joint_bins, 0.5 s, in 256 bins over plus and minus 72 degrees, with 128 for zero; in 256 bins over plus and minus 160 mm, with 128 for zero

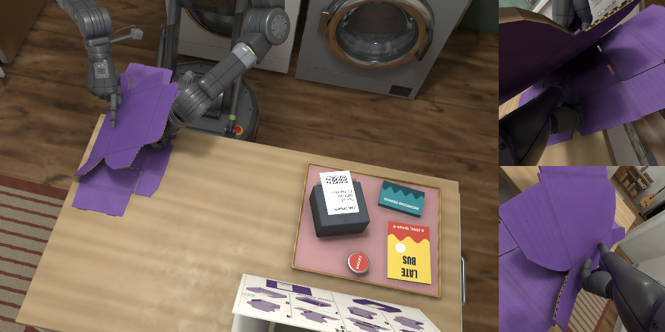R joints 23 24 -40 106 21 -81 28, 421 -106 839, -14 -4 -99, 95 28 -15, 0, tips 31 83 88, 15 151 84, 6 41 64, -9 38 58, -21 37 54. L joints 41 12 -40 62 59 -71 -55, 509 59 804, -1 8 -100, -20 98 8, 2, tips 30 -79 84, 29 -150 87, 6 -41 63, -10 -38 58, -22 -37 55. Torso joints 368. Base. Camera 1189 370 1988, -48 -5 -87, -19 98 5

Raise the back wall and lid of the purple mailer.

111 137 143 139 137 156 131 0 128 128 128 131 129 127 128 128 128 128 128 128 128 128 128 127 128 128 129 128 128 129 0 128 128 128 128 128 128 128 128 128 128 128 128 128 128 128 128 128 128 128
